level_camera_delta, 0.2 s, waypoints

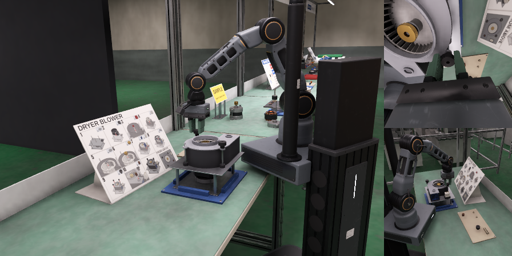R 8 356 1281, 0 100 0, -90 0 44, 26. Base. Camera 550, -1 26 96, 100 3 0

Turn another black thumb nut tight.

R500500501500560500474 B500500500
